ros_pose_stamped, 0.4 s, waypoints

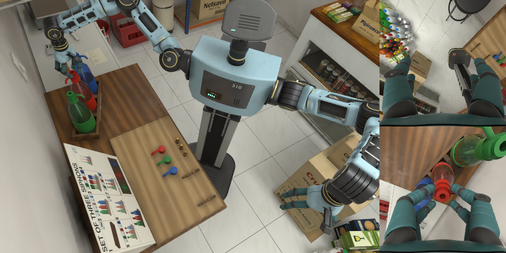R 173 -692 310, 1 -1 -100, 97 -23 1, 28, tips 19 -21 131, 19 22 131, -19 22 131, -19 -22 131. L 465 346 445, 0 0 -100, 0 -100 0, 112, tips 19 66 131, 19 -66 131, -19 -66 131, -19 66 131. Base. Camera 780 47 1165, -52 -14 -84, -35 94 7
right_pose: {position: {x: 0.1727, y: -0.6918, z: 0.3103}, orientation: {x: 0.784, y: 0.621, z: 0.000, w: 0.004}}
right_gripper: {position: 0.0276}
right_thumb: {thumb_x: 0.0185, thumb_y: -0.0214, thumb_z: 0.1311}
right_index: {index_x: 0.0186, index_y: 0.0224, index_z: 0.1312}
right_middle: {middle_x: -0.0186, middle_y: 0.0219, middle_z: 0.1311}
right_ring: {ring_x: -0.0186, ring_y: -0.0220, ring_z: 0.1309}
left_pose: {position: {x: 0.4650, y: 0.3461, z: 0.4447}, orientation: {x: 1.000, y: 0.001, z: -0.001, w: 0.000}}
left_gripper: {position: 0.1117}
left_thumb: {thumb_x: 0.0186, thumb_y: 0.0661, thumb_z: 0.1310}
left_index: {index_x: 0.0186, index_y: -0.0661, index_z: 0.1310}
left_middle: {middle_x: -0.0186, middle_y: -0.0661, middle_z: 0.1310}
left_ring: {ring_x: -0.0186, ring_y: 0.0661, ring_z: 0.1310}
base: {forward: 0.0000, left: 0.0000, turn_left: 0.000}

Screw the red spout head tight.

right_pose: {position: {x: 0.1727, y: -0.6922, z: 0.3104}, orientation: {x: 0.363, y: 0.932, z: 0.003, w: 0.003}}
right_gripper: {position: 0.0269}
right_thumb: {thumb_x: 0.0186, thumb_y: -0.0213, thumb_z: 0.1312}
right_index: {index_x: 0.0186, index_y: 0.0223, index_z: 0.1315}
right_middle: {middle_x: -0.0186, middle_y: 0.0225, middle_z: 0.1310}
right_ring: {ring_x: -0.0186, ring_y: -0.0226, ring_z: 0.1308}
left_pose: {position: {x: 0.4649, y: 0.3457, z: 0.4447}, orientation: {x: 1.000, y: 0.001, z: -0.001, w: 0.000}}
base: {forward: 0.0001, left: 0.0000, turn_left: 0.000}
